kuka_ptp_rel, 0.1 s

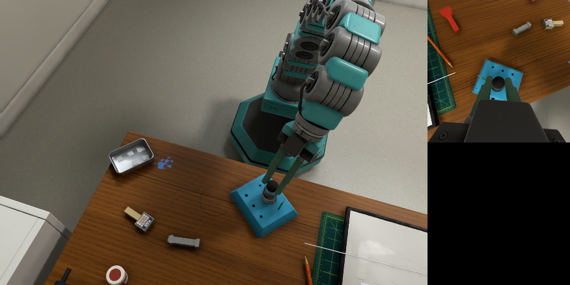R joints -2 9 -4 10 -10 28 32, 696 6 98, 48 -23 -84, -44 -90 0, 25. Torso joints 208. Camera 1046 -22 774, -51 -16 -84, -31 95 1

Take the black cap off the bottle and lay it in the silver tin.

PTP_REL {A1 -1.95, A2 -0.41, A3 2.87, A4 0.48, A5 0.71, A6 -0.76, A7 -11.90}
GRIP(0.0)
